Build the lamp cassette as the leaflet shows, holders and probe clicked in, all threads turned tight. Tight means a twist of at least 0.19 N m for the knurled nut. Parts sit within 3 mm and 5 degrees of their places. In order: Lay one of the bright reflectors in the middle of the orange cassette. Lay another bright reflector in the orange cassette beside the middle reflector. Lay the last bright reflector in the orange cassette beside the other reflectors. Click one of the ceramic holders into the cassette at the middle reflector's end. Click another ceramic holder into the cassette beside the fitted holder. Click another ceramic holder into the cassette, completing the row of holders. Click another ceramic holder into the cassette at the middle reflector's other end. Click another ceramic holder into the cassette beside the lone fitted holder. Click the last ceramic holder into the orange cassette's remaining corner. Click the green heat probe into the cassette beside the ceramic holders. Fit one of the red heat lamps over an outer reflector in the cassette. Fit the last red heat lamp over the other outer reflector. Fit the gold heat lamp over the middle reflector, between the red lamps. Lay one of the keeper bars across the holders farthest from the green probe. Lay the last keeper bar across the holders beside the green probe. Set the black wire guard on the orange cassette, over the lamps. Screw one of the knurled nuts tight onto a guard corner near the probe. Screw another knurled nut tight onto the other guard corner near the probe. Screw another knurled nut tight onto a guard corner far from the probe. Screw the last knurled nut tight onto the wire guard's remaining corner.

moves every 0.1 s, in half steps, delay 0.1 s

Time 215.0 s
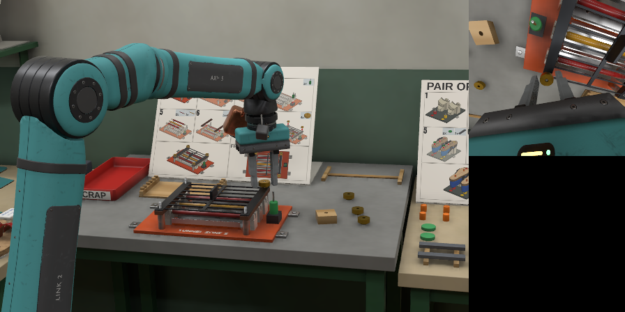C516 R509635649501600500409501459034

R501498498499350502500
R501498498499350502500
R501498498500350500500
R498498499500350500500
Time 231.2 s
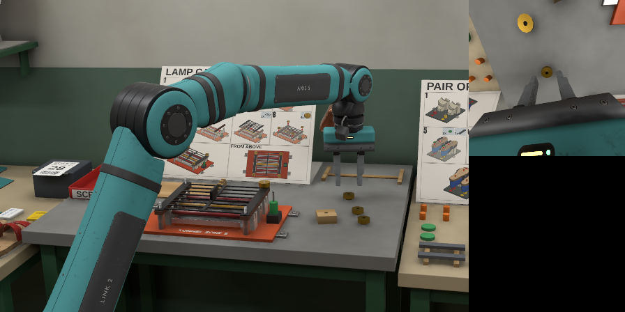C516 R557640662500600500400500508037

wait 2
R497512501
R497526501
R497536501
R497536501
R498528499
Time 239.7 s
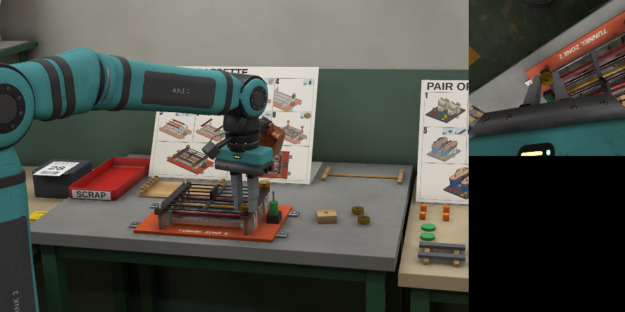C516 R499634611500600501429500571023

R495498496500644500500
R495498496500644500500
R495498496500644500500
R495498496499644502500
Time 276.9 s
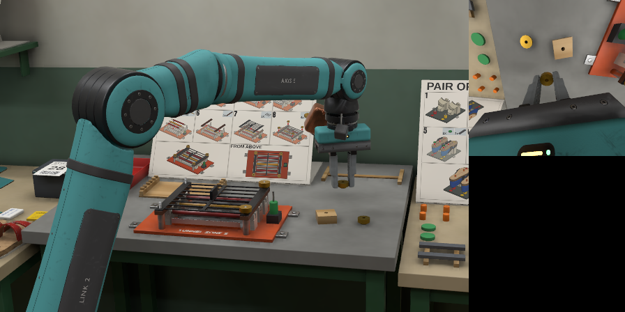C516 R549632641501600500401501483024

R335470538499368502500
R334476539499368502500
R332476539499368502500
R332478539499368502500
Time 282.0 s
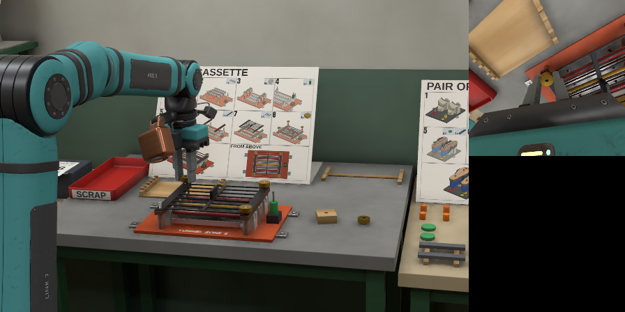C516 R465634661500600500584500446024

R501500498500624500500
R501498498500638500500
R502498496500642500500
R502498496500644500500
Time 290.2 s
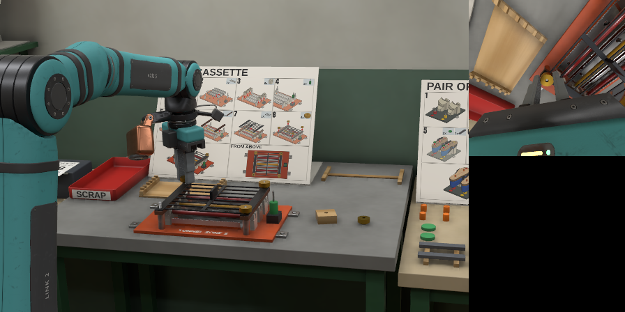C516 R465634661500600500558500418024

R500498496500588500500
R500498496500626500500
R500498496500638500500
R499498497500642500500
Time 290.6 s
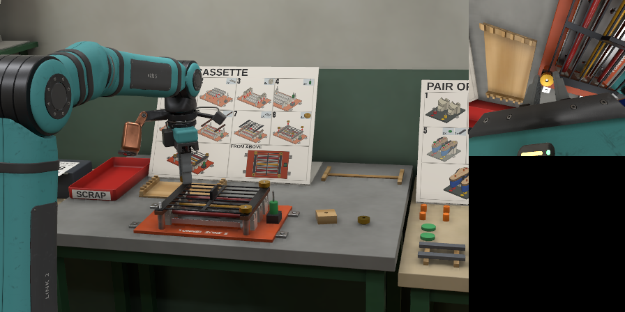C516 R465634661500600500507500400024

R499498497500644500500
R499498497500644500500
R499498497500644500500
R501498498500642500500
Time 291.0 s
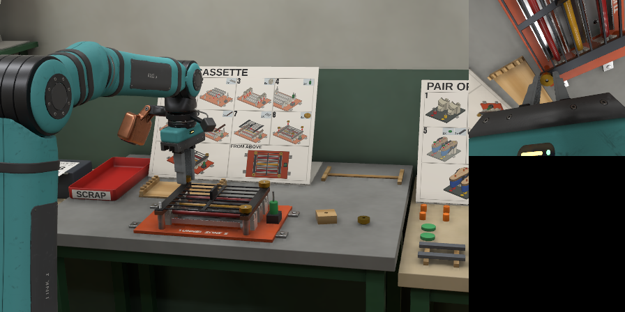C516 R465634661500600500434500424024

R501498498500642500500
R501496498501642498500
R501496498501644498500
R501496498501644498500
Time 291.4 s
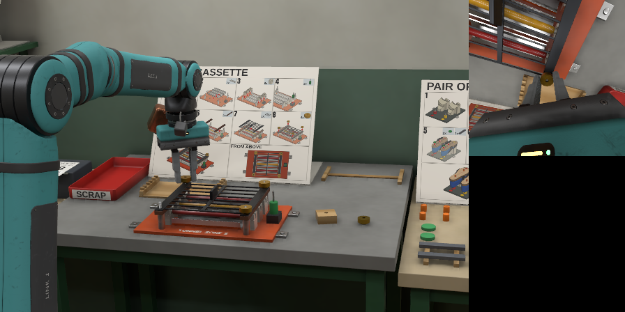C516 R465634661500600499401500483024

R501496498501644498500
R501496498501642498500
R501496498501642498500
R501496498501642498500
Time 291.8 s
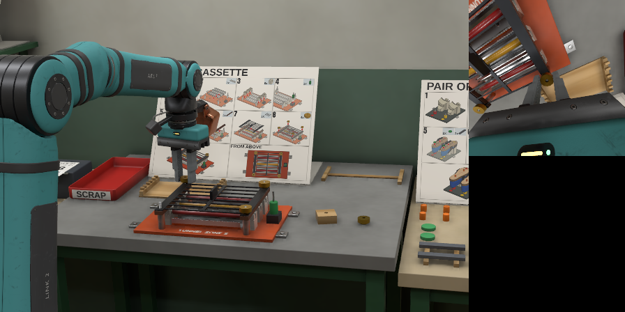C516 R465634661499600500424500565024

R501496498501644498500
R501496498501644498500
R502496496499644497500
R502496496499642497500
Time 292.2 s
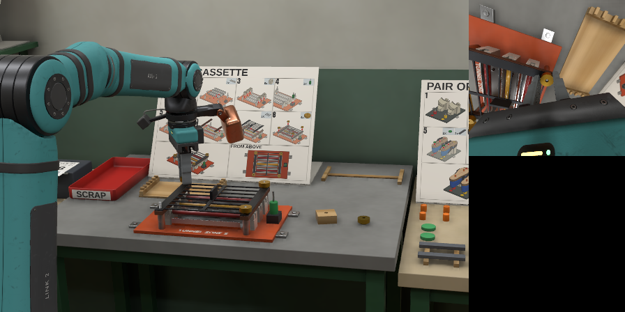C516 R465634661500600500483500599024

R502496496498642499500
R502496496500642500500
R502496496500642500500
R502496496500644500500
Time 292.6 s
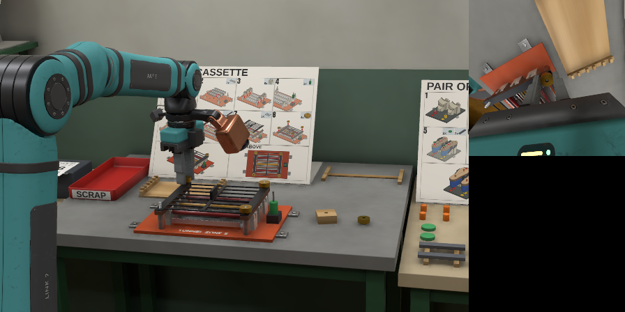C516 R465634661500600500558500582024

R502496496500644500500
R502496496500644500500
R502496496500636500500
R502496496500598500500
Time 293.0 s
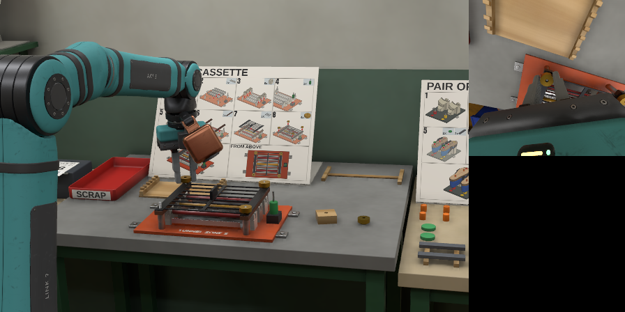C516 R465634661500600500600500507024

R500496496500556500500
hold
R500496496500506500510
hold
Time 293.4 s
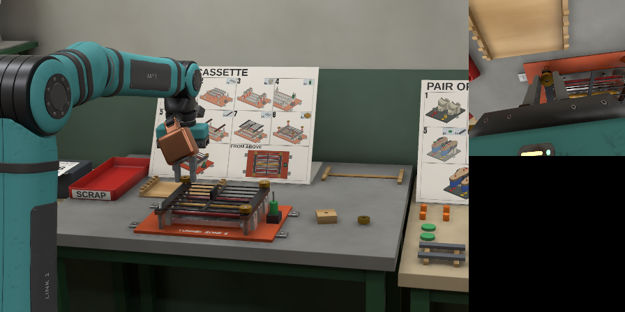C516 R465634661500600500598500483034

hold
R501498498
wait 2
R501498498500484500500
R499498497500464500500
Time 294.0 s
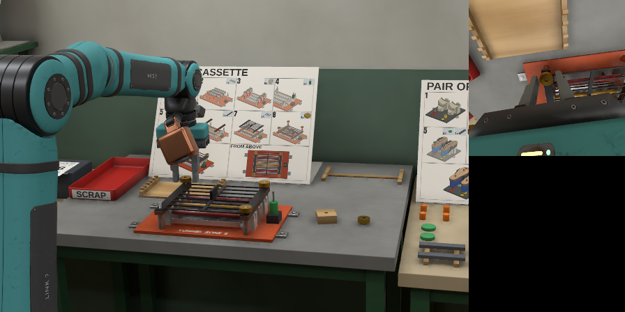C516 R465634661500600500599500484034

R499498497500426500500
R499498497500392500500
R499498497500366500500
R501498498500354500500
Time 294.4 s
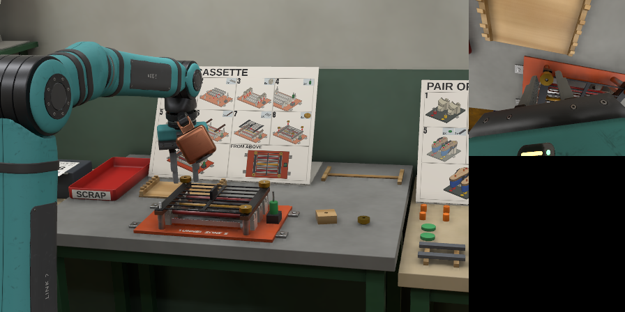C516 R465634661500600500597500523034

R501498498500350500500
R501498498500350500500
R499498497501350498500
R499498497501350498500
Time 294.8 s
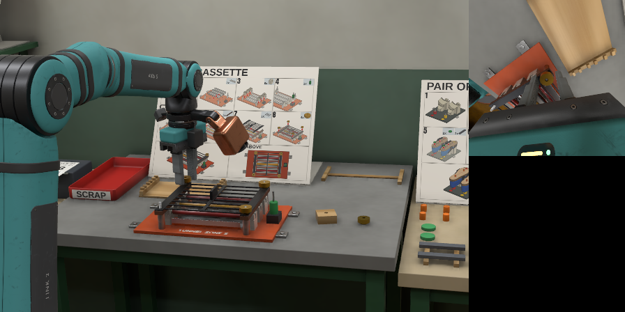C516 R465634661500600500540500591034

R499498497501350498500
R499498497500350500500
R501498498500350500500
R501496498500350500500
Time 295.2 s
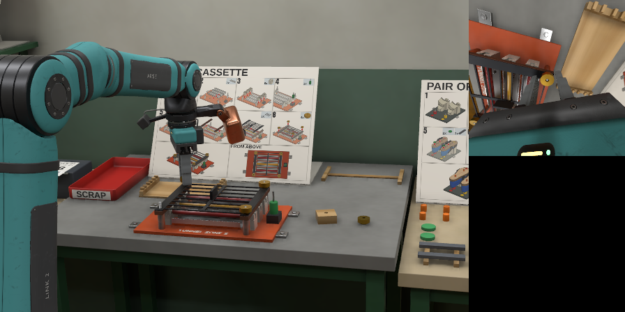C516 R465635661500600499460501592034

R501496498502350501500
R499496497502350501500
R499498497500350500500
R499498497500350500500
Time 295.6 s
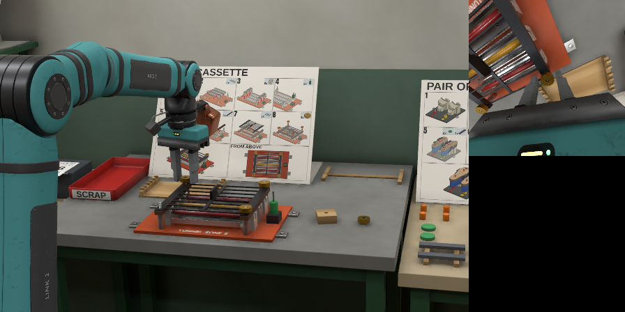C516 R465634661501600500406500533034

R501498498500350500500
R501498498499352502500
R501498498499352502500
R501498498499350502500
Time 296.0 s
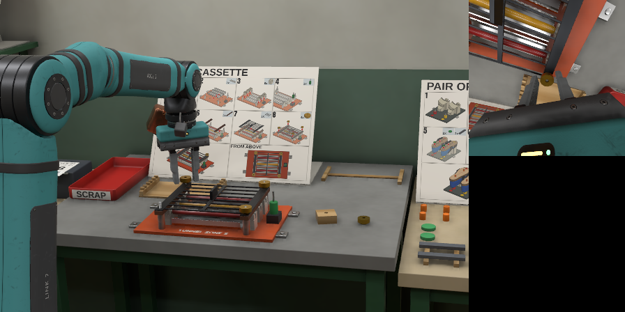C516 R465634661500600500411500453034

R499498497500350500500
R499496497500350500500
R499496497500350500500
R500496500500350500500
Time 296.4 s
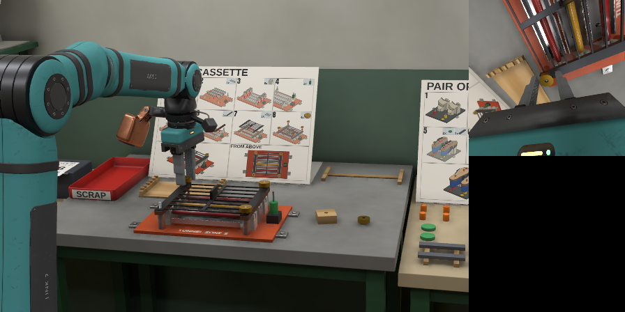C516 R465634661500600500474500403034

R501498498498350499500
R501498498498358499500
R499498497498396499500
R499498497500440500500
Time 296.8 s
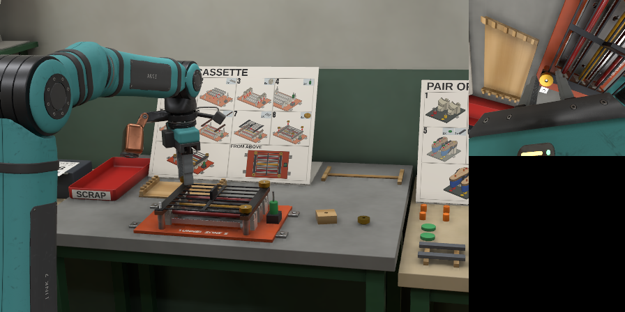C516 R465634661500600500549500413034

hold
hold
hold
hold
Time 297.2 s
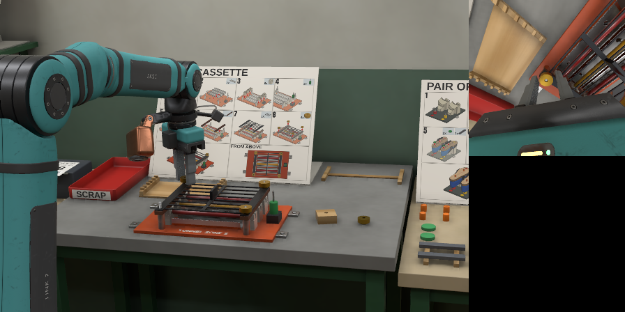C516 R465634661500600500558500418034

R500496500500500500466
hold
hold
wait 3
R502498496500544500500
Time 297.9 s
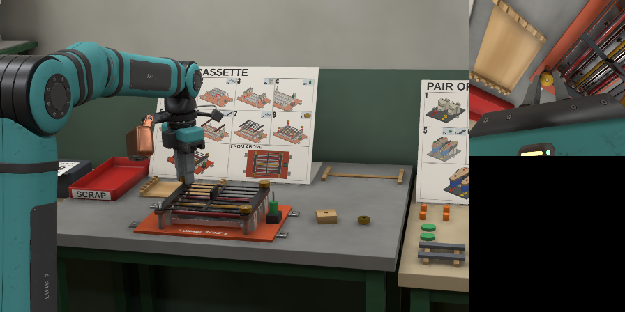C516 R465634661500600500558500418024

R502498496500588500500
R502498496500626500500
R502498496500638500500
R502498496500642500500
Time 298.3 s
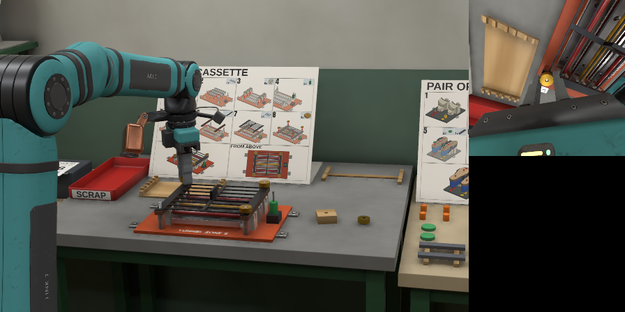C516 R465634661500600500517500401024

R502498496500644500500
R502496496500644500500
R502496496500644500500
R502496496500644500500
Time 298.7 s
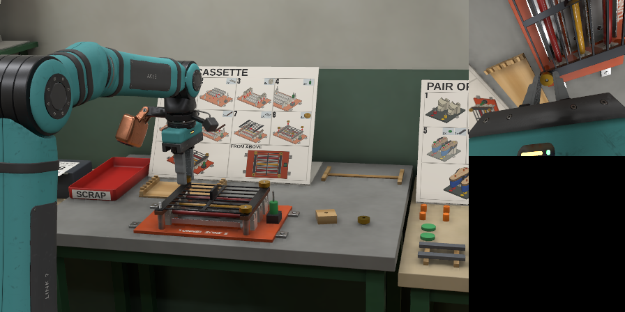C516 R465635661500600500451500413024

R502496496500646500500
R502496496500646500500
R502496496500644500500
R502496496500644500500
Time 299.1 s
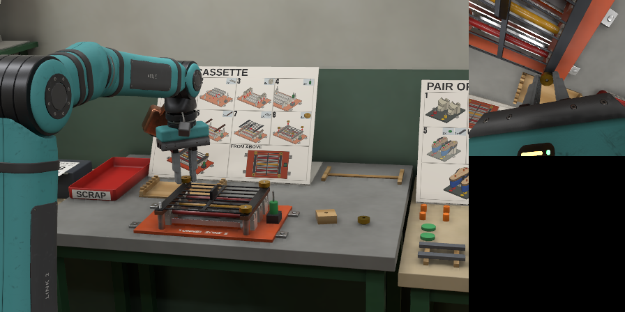C516 R465635661500600500402500483024

R502496496501644498500
R502496496501644498500
R502496496501644498500
R502496496501644498500
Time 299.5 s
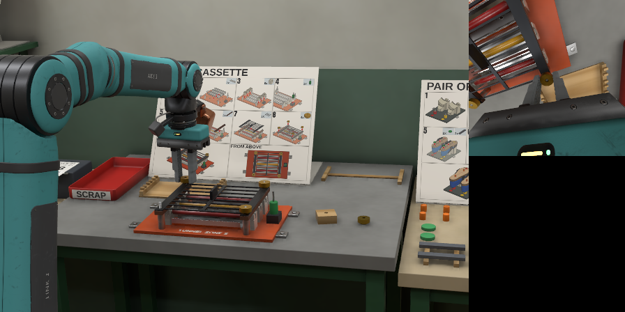C516 R465635661500600500418500557024

R502496496501644498500
R502496496501644498500
R502496496500644500500
R502496496500644500500
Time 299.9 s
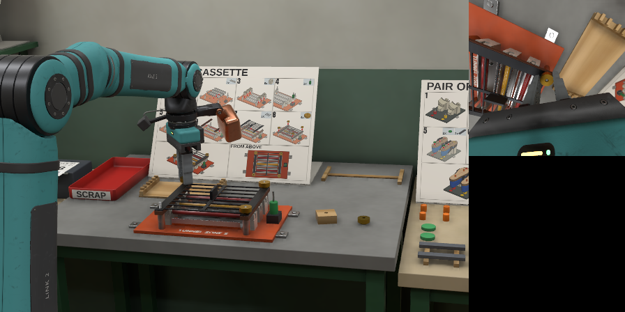C516 R465635661500600500482500598024

R502496496500644500500
R502496496500644500500
R501496498500644500500
R501496498500644500500
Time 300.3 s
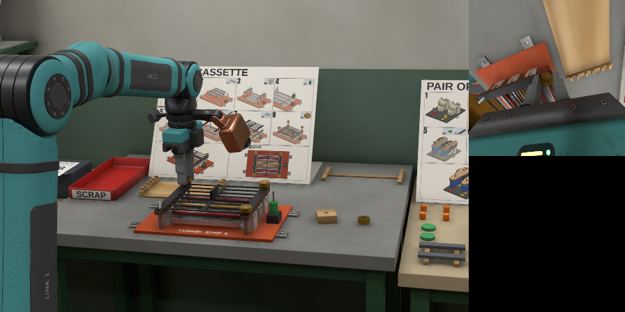C516 R465635661500600500557500582024

R501496498500644500500
R501496498500646500500
R501496498500638500500
R502496496500602500500
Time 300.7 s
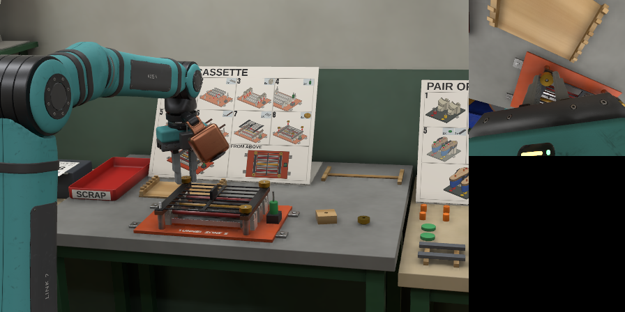C516 R465635661500600500598500517024

hold
hold
R501496498500508500510
hold
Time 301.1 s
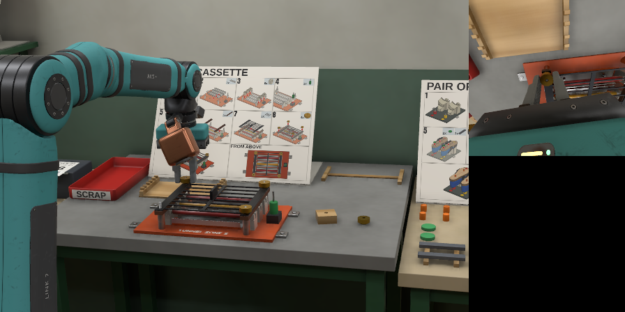C516 R465635661500600500599500484024

hold
R499498497
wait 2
R499498497500484500500
R501498498500464500500
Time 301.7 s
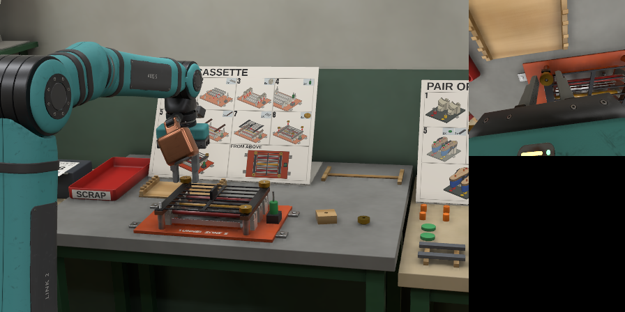C516 R465635661500600500598500483034

R501498498500424500500
R501498498500390500500
R499498497500366500500
R499498497500356500500
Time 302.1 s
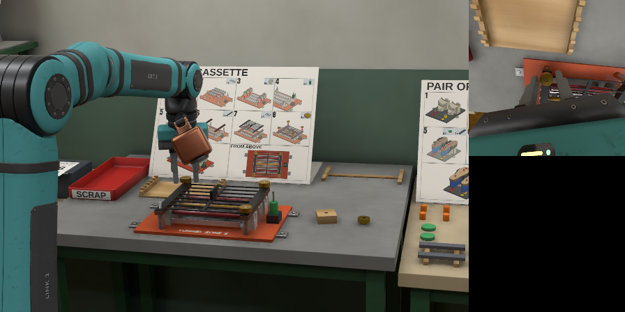C516 R465635661500600500597500524034

R499498497500352500500
R499498497501350498500
R499498497501350498500
R499498497501350498500
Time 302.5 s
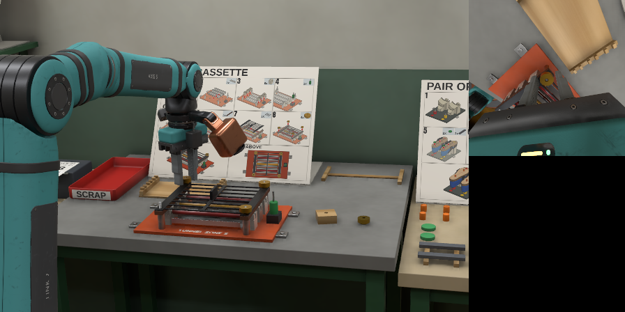C516 R465635661500600500550500587034

R501496498500350500500
R501498498500350500500
R501498498500350500500
R499498497502350501500
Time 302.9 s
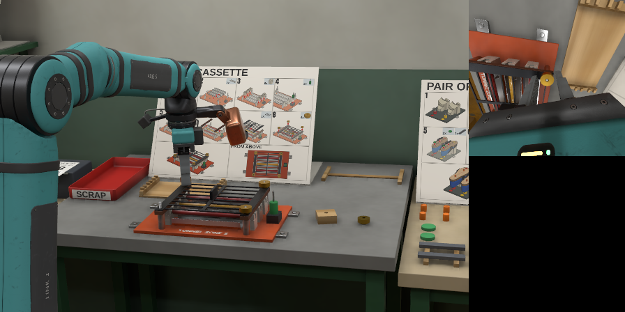C516 R465635661500600499470501595034

R499496497502350501500
R499496497502350501500
R501496498500350500500
R501498498500350500500
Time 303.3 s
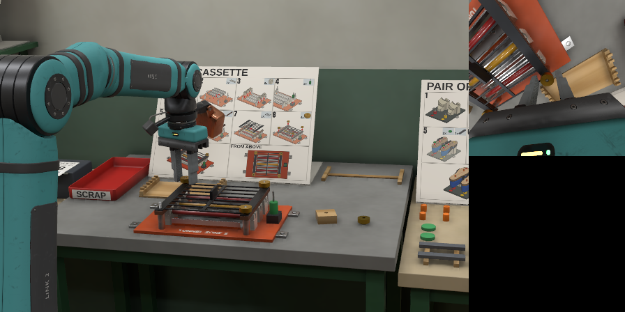C516 R465635661500600500410500543034

R501498498500350500500
R501498498500350500500
R499498497500350500500
R499498497499350502500
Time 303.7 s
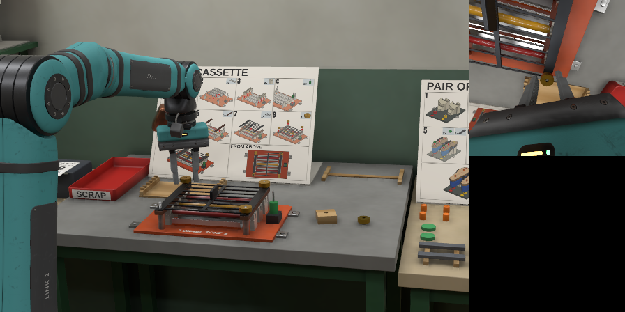C516 R465635661501600500407501463034

R499498497499350502500
R501496498499350502500
R501496498500350500500
R501496498500350500500
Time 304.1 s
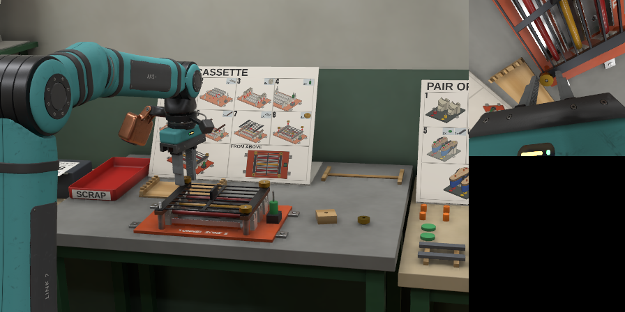C516 R465635661500600500464500407034

R501498498498350499500
R501498498498358499500
R499498497498396499500
R499498497500440500500
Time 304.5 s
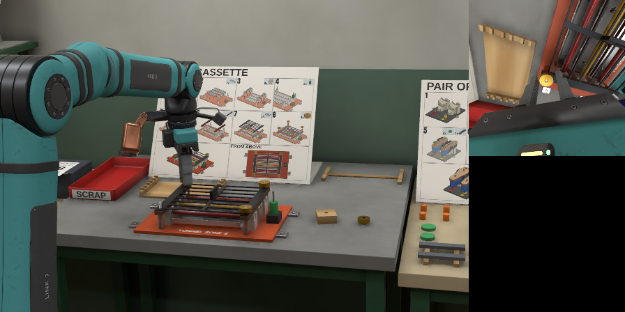C516 R465635661500600500543500410034

hold
hold
hold
hold
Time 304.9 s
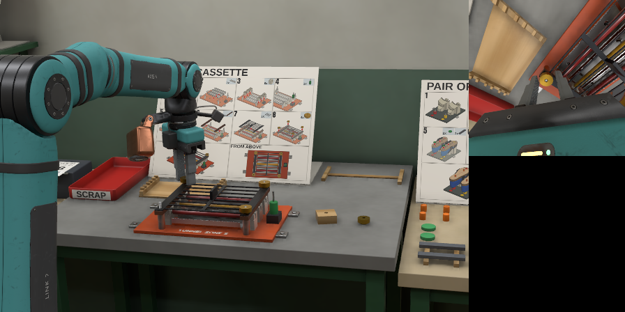C516 R465635661500600500558500418034

R501498498500502500466
hold
hold
hold
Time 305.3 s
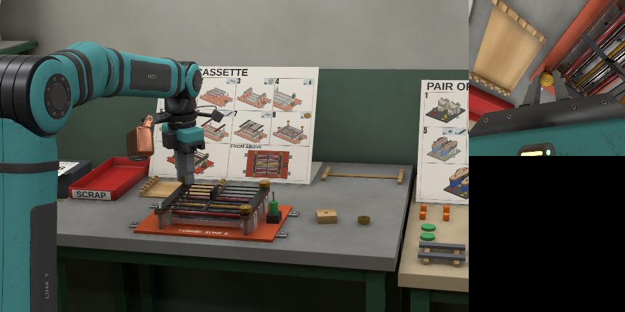C516 R465635661500600500557500418024

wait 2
R499498497500542500500
R501498498500586500500
R501498498500624500500
R502496496500638500500
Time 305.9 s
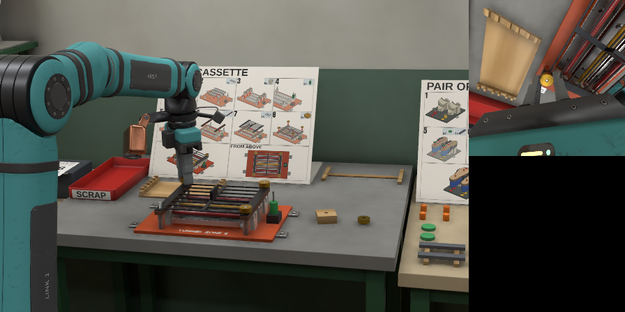C516 R465635661500600500526500404024

R502496496500642500500
R502496496500644500500
R502496496500644500500
R502496496500644500500
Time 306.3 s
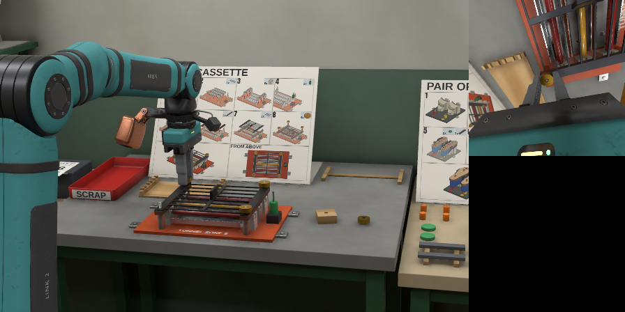C516 R465635661500600500451500413024

R502496496500644500500
R502496496500644500500
R502496496500644500500
R501496498501642498500
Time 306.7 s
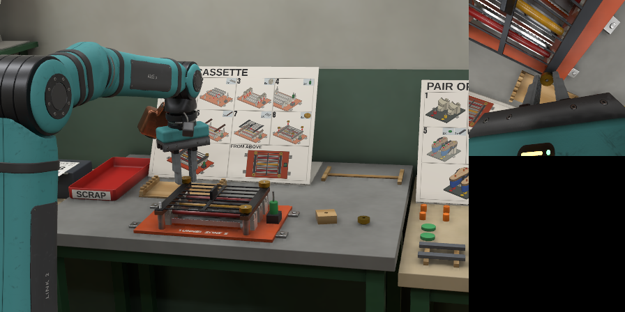C516 R465635661500600500404500474024

R501496498501642498500
R501496498501644498500
R502496496501644498500
R502496496501644498500
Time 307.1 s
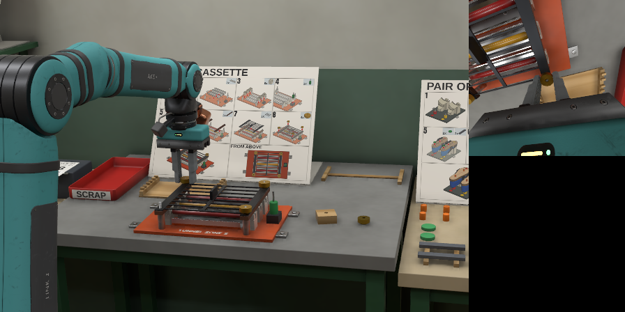C516 R465635661500600500409500541024

R502496496501642498500
R502496496501642498500
R502496496500642500500
R502496496500642500500
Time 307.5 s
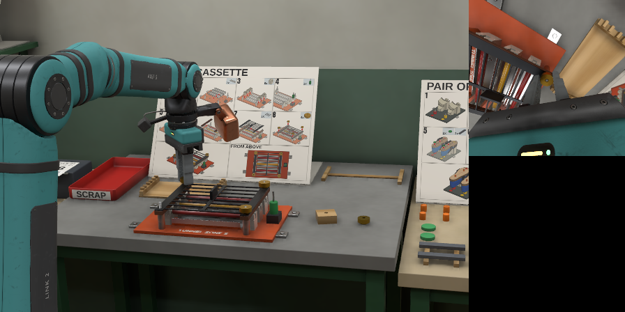C516 R465635661500600500473500596024

R502496496500644500500
R502496496500644500500
R502496496498644499500
R502496496498642499500
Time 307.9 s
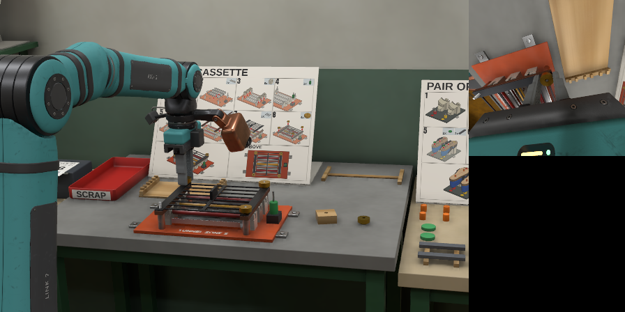C516 R465635661500600500550500587024

R502496496498642499500
R502496496500642500500
R502496496500642500500
R502496496500636500500
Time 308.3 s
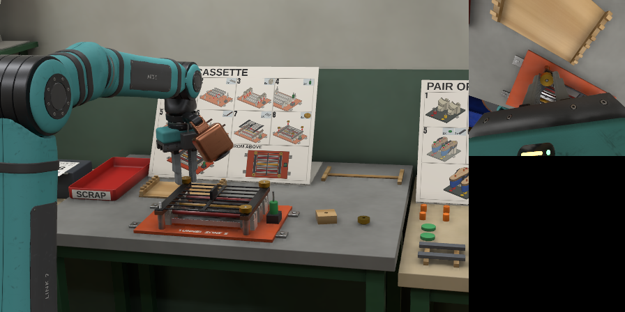C516 R465635661500600500596500527024

R502496496500600500500
hold
R502496496500522500500
R502496496500506500510
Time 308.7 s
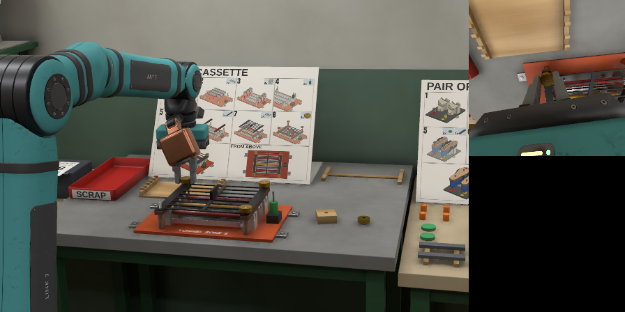C516 R465635661500600500599500484024

hold
hold
hold
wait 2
R498498499500484500500
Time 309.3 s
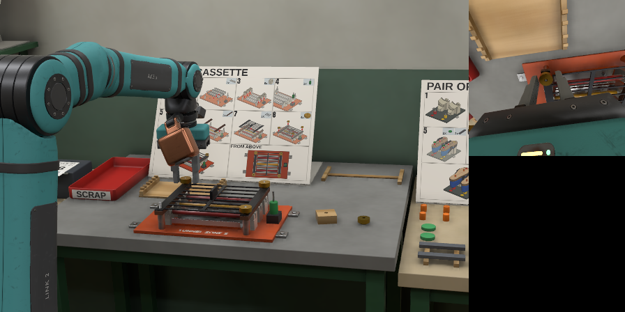C516 R465635661500600500599500483034

R498498499500464500500
R499498497500426500500
R499498497500390500500
R499498497500364500500
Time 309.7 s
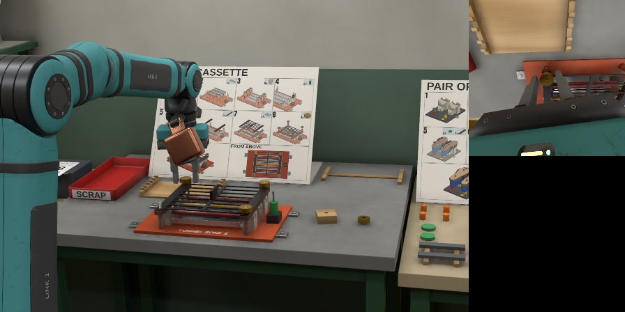C516 R465635661500600500600500506034

R499498497500354500500
R501498498500350500500
R501498498500350500500
R501498498501348498500
